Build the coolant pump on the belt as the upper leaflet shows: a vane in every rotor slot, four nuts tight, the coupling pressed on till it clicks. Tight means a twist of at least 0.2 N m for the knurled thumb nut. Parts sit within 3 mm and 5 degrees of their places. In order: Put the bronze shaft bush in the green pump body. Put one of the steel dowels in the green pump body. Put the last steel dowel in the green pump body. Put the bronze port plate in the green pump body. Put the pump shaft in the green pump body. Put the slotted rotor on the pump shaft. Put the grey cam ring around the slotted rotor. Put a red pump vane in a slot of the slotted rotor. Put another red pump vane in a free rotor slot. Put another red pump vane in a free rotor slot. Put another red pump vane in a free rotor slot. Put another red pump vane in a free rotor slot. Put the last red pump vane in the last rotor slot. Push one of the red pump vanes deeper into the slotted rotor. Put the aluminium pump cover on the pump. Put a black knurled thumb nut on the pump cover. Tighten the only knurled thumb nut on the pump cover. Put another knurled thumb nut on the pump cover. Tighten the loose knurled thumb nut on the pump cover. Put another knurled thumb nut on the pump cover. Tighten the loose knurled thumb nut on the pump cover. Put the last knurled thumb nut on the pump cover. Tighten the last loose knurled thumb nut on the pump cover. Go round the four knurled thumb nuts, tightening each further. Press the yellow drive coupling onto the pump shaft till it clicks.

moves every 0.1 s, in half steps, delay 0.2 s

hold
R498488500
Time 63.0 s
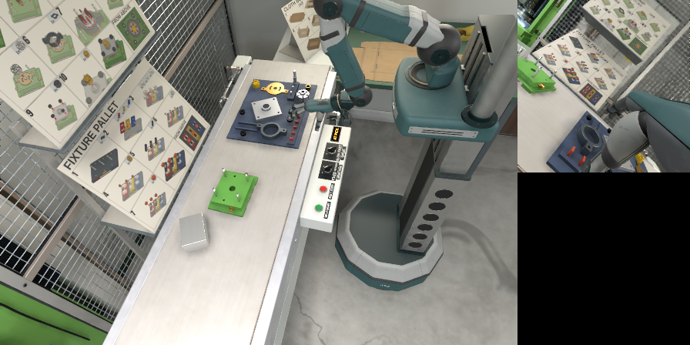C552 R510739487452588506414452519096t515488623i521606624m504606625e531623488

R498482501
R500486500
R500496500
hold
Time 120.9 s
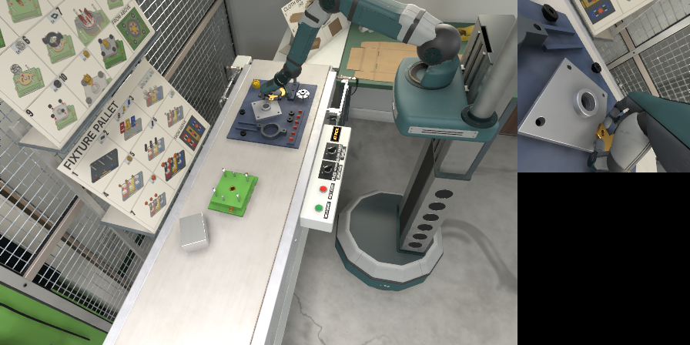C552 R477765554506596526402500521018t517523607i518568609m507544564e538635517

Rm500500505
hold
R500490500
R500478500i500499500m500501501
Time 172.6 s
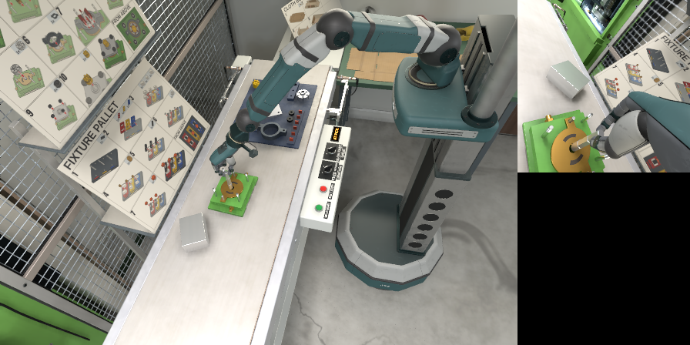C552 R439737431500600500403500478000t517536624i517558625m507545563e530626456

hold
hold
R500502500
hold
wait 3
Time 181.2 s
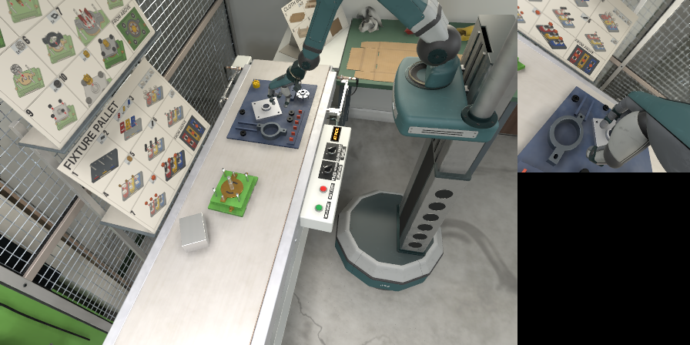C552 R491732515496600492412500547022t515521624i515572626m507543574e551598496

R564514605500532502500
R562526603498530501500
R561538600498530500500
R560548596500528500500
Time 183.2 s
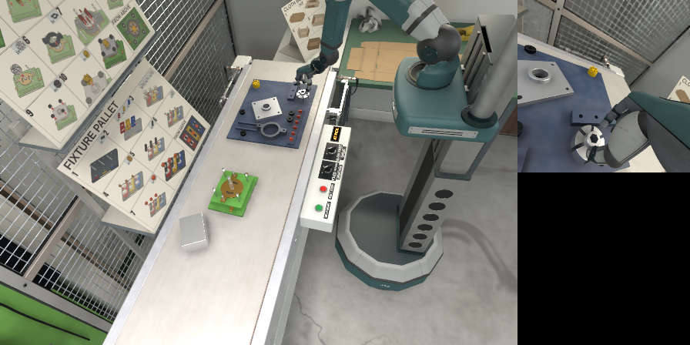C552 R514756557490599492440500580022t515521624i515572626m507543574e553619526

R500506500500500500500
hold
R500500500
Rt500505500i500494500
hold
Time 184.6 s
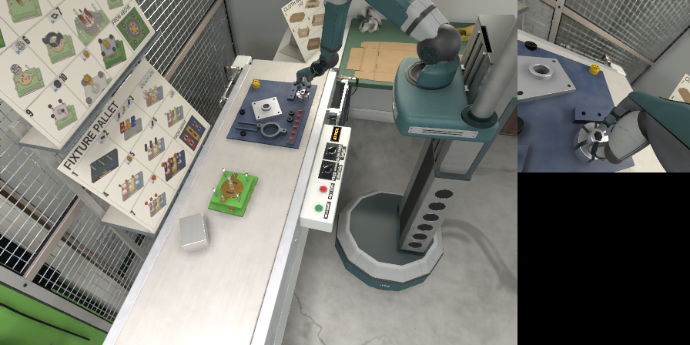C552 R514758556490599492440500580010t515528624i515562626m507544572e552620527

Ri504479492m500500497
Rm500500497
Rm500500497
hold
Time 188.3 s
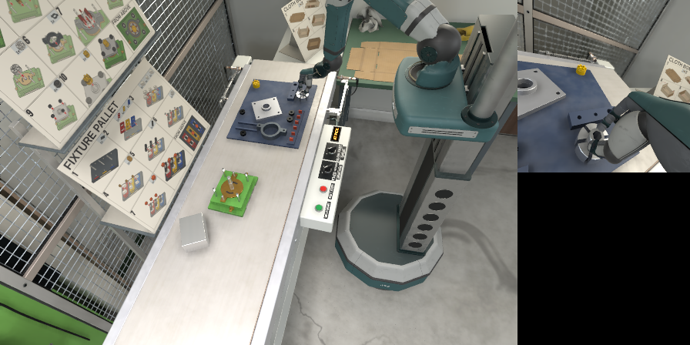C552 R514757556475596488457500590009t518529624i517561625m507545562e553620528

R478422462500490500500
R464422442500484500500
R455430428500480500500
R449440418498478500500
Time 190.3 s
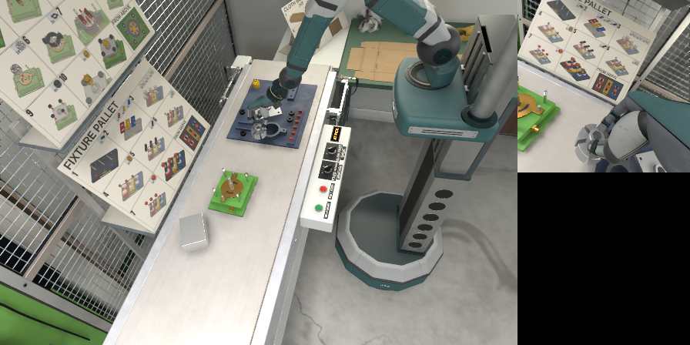C552 R464730473490596475408500538009t518529624i517561625m507545562e542604477

R443496400498482500500t500522493
R443496400500484500500
R443496400500484502500
R445496403500484502500
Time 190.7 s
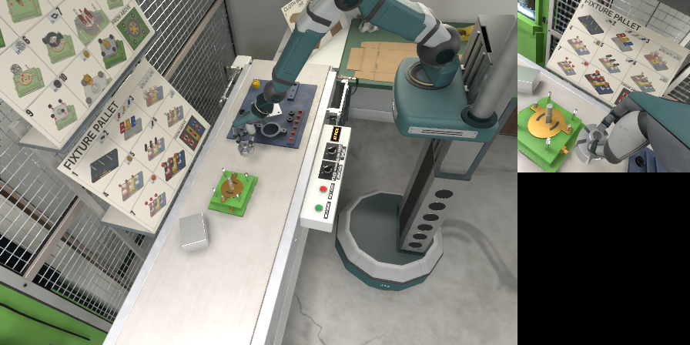C552 R452730453494596474403501525009t517529624i517561625m507545562e538610467

R448498408500486502500
R456502424500490502500
R470504446498494501500
R484502472500496502500
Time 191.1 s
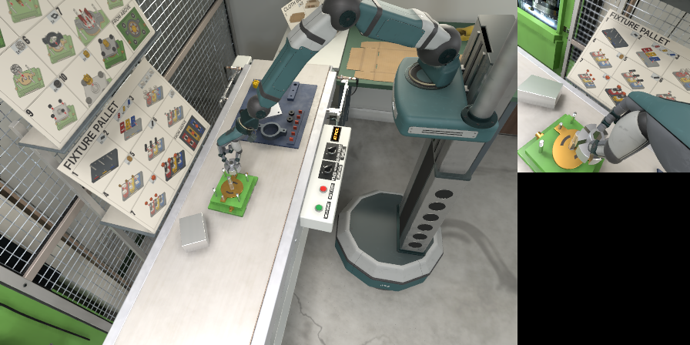C552 R442730436496596473401500516009t516529624i517561625m507545562e535616461

hold
R500496500
hold
hold
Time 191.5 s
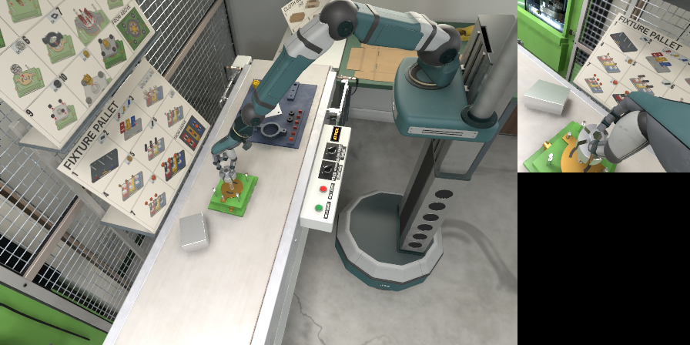C552 R439731431496596473401500514009t516529624i517561625m507545562e533620458

R500498498502496499500
R499498498506492499500
R499500496510488500500
R499500496511486498500
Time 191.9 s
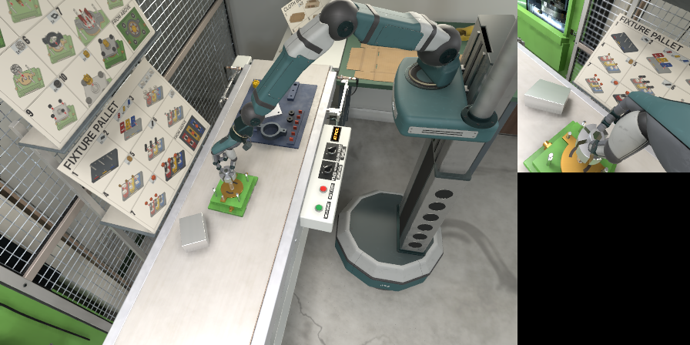C552 R439731430497597474401500512009t516529624i517561625m507545562e533620458

R499500496511486498500
R499500496510488500500
R500504498508490500500
R500506498504494499500
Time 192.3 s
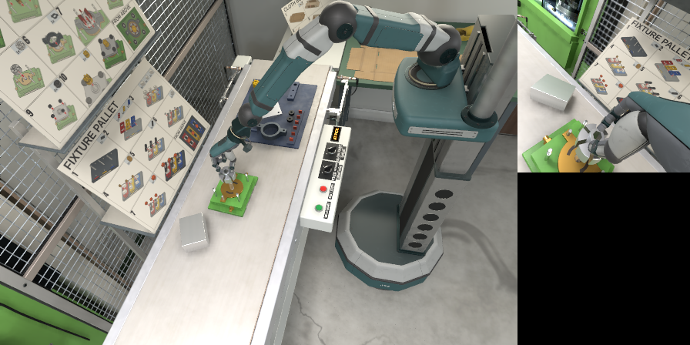C552 R439732430500598481400500502009t516529624i517561625m507545562e532622457

R500508500
R500506500
hold
R500500500
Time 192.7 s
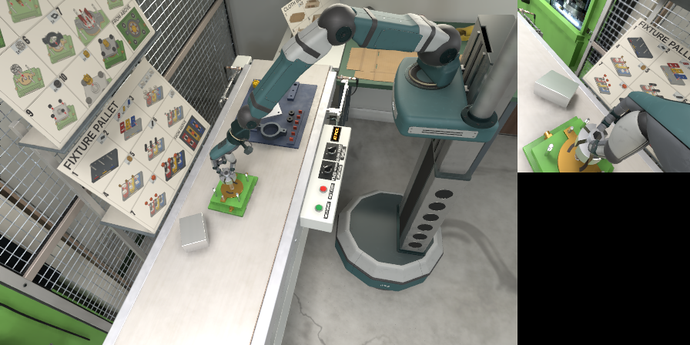C552 R439734430501599484400501499009t516529624i517561625m507545562e532623456

hold
hold
hold
Rt503522493i502480493
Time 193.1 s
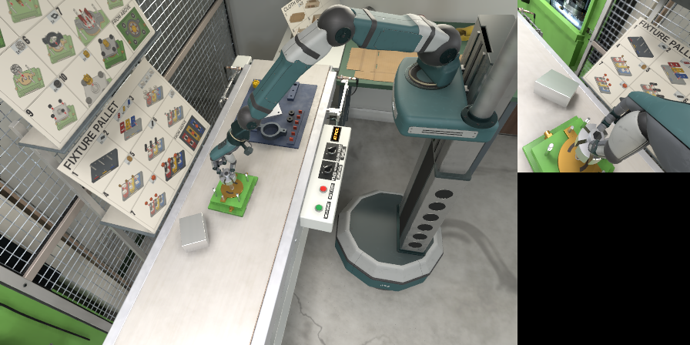C552 R439734430501599484400501499009t516529624i517561625m507545562e531624456

R502496500
R503496503
hold
Rt500520493i503478492
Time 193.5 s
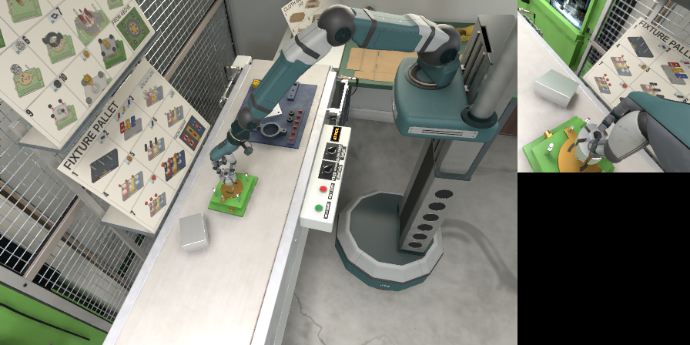C552 R439734430501599484400501499008t518530624i516562626m507545562e531624457

hold
hold
R501514502
R503530505
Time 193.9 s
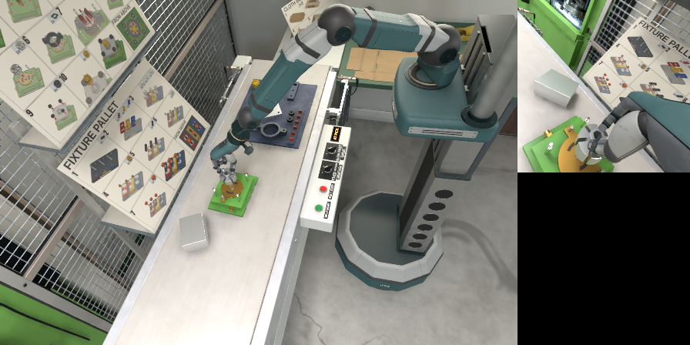C552 R439734430501599484400500499008t518530624i515562626m507545562e532623457

R503534505
R500524502
R502516500
R502508500
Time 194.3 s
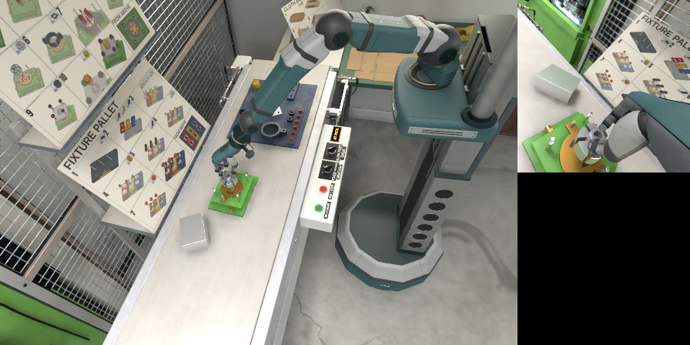C552 R439740430501599484400501499008t518530624i515562626m507545562e530627457

R502504500500500500500
hold
Rt499520493i504478491
hold
hold
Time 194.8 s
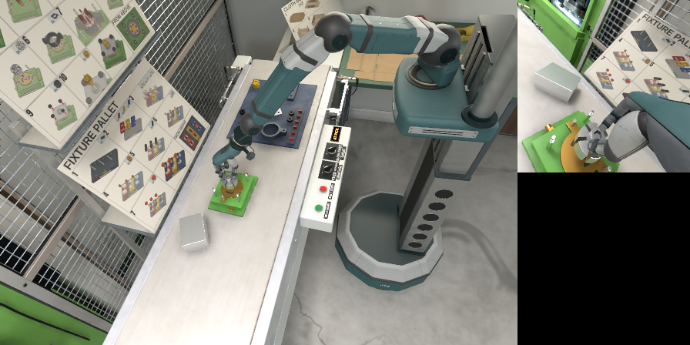C552 R439741430500599484400500499008t518530624i515562626m507545562e530628456

hold
R500498500
hold
hold
hold
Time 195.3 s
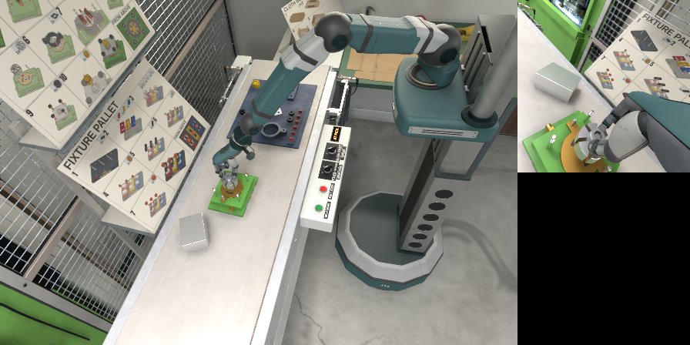C552 R439741430500599484400500499008t517530624i515561626m507545562e530628456

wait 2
R502500499
hold
R502500500t499520493
R501500502
R501498504
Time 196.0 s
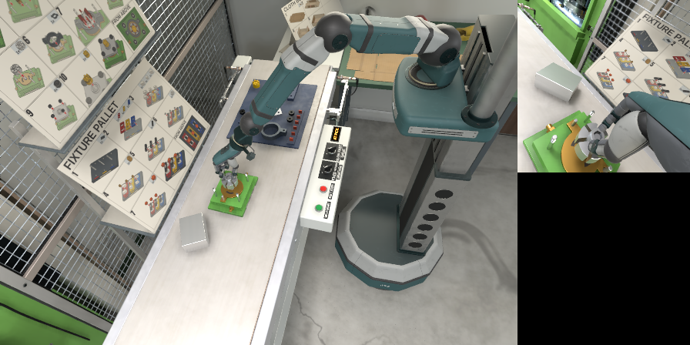C552 R439741430500599484400500499008t516530624i515561625m507545562e530628456

hold
R500496502
hold
R498496501
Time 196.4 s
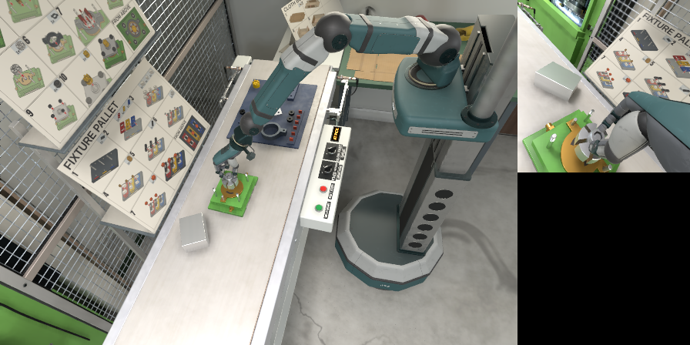C552 R439741431500599484400500499008t515529624i515561625m507545562e530628456

R498496500
hold
hold
R502498500
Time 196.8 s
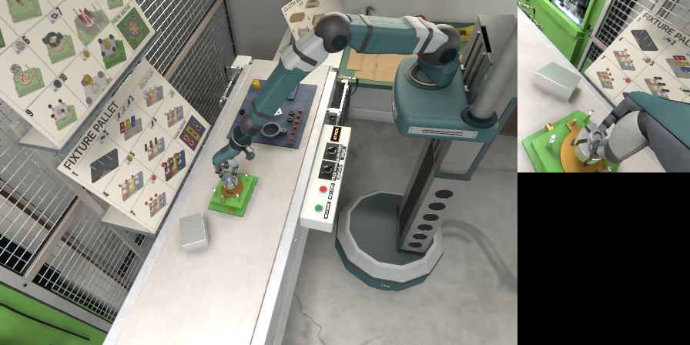C552 R439741430501599484400500499009t515529624i515561625m507545562e530628456

R502500500
hold
hold
hold
R500510500
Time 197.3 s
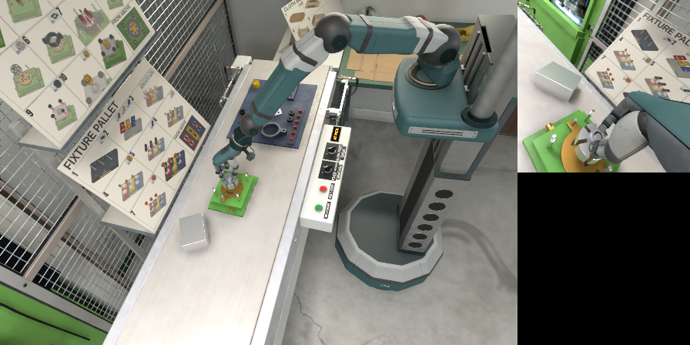C552 R439742430500599484400500499009t515529624i515561625m507545562e529629456

R502520500
R502526500502498500500
R500522500504496501500
R500522500504496501500
R500518502502498500500
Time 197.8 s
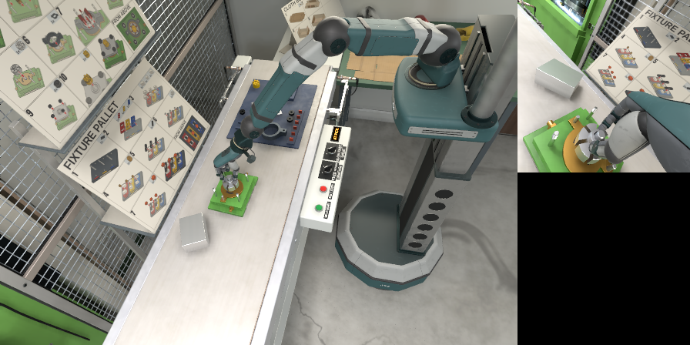C552 R439745430501599485400500498009t515529624i515561625m507545562e529631456

R501510502
R501502502
hold
hold
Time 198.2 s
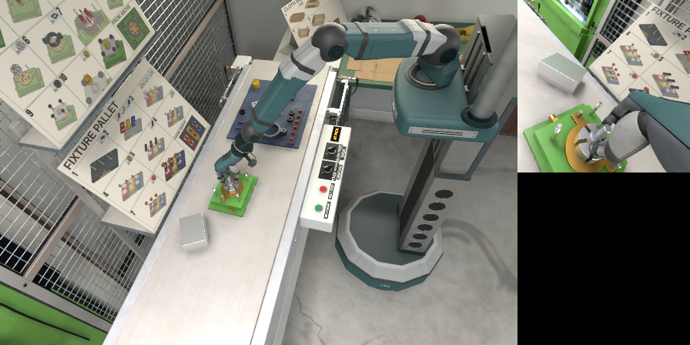C552 R439750430501599486400500496009t515529624i515561625m507545562e528635456

R500500500t500511497i502489497
Rt501500500i500499500
Rt500498500i500502500
Rt500496500i500504500
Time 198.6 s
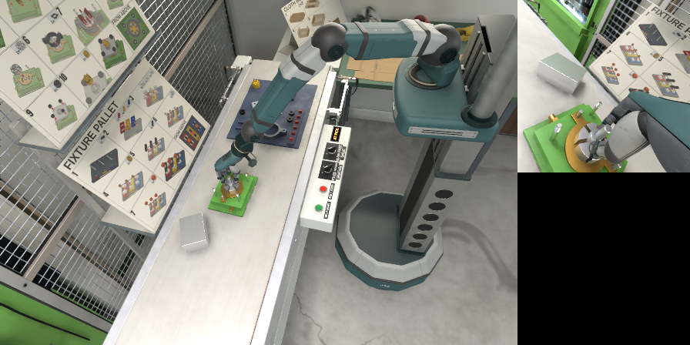C552 R439750430500599486400500496010t515528624i515562626m507545562e528635456

Rt500492500i500510500m500500502
Ri500510500m500499507
Rt501497500i500506500m499500507
Rm499500506
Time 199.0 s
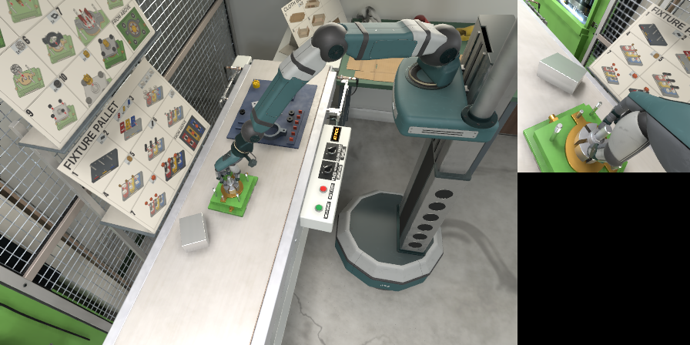C552 R439750430501599486400500496019t515523624i515569626m507545563e528635456

Rt500501500m500500506
Rm500500502
Rm500500502
Rm500500502
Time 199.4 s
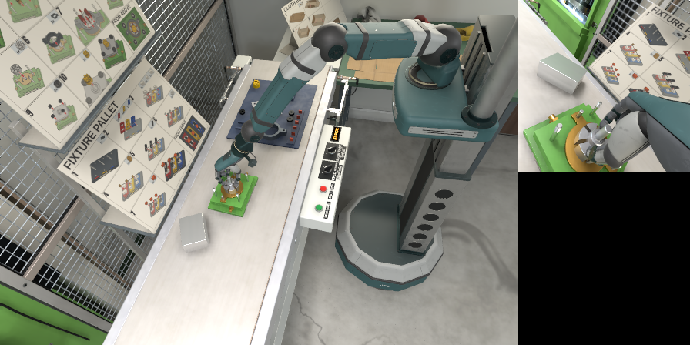C552 R439750430501599486400500496022t515521624i515573626m506544572e528635456

R500494500m500500502
R500484500
R500466500m500500501
R502450500
R500434500
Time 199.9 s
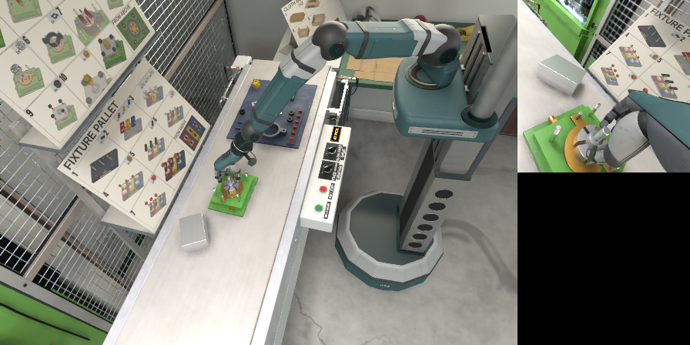C552 R439746430501599486400500496022t515521624i515573626m506544574e528632456

R502428500
R500440500
R500470500
hold
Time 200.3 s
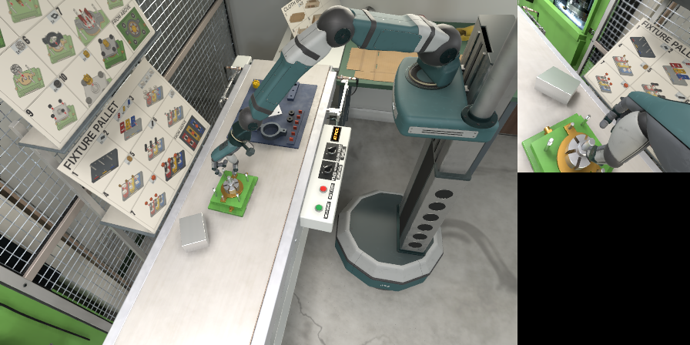C552 R439733430500599486400500496022t515521624i515573626m506544574e532623457

hold
hold
hold
R509502516496508499500t500495500i500505500
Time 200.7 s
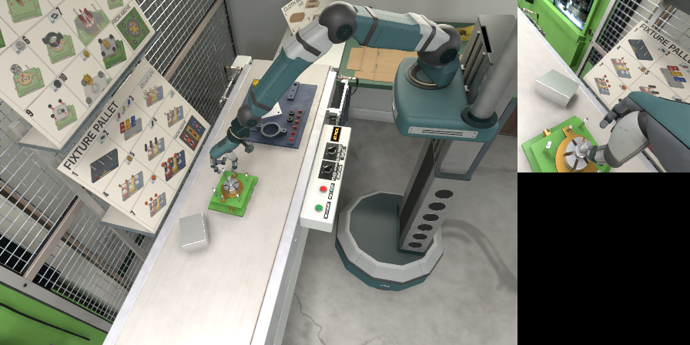C552 R439732430501599486400500496022t515521624i515573626m506544574e532622457

R519506535492516500500t500483500i500517500
R528508556487524501500t500472500i500528499
R535510570485528501500t500474499i500525498
R538512577483532502500t500481498i500517498
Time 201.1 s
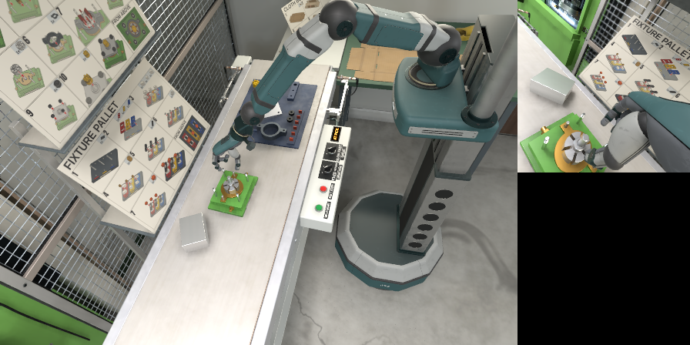C552 R442733437499598481400500506045t515507625i515589626m506544574e533619460

R541512579483532502500
R541510579483532504500
R541508581485532505500
R543508582484532507500
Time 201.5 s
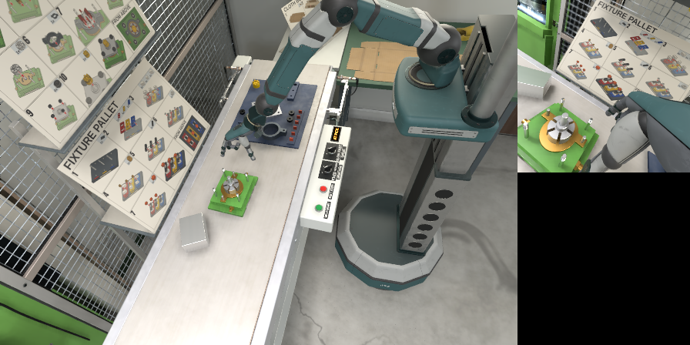C552 R450735452491595471404500529071t515488623i515605624m506544574e535614467

R543506582484534507500
R543504582484534509500
R544506582486532509500
R544514584486532509500
